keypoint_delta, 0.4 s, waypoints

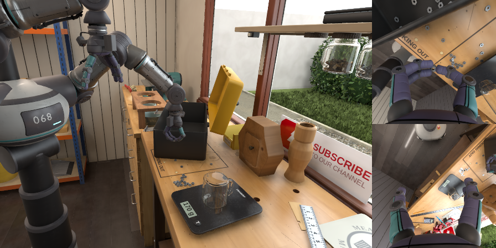R -183 104 510, 0 100 0, 46 0 89, 83, tips 0 -50 96, 8 49 97, -8 49 97. L -31 354 730, 0 100 0, 87 0 -50, 3, tips 0 8 85, 8 -6 85, -8 -7 85. Camera 462, 1 37 93, 100 -3 0

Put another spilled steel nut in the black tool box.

R500500500 L506478582497500503505500499t500499500i500500500m500502499
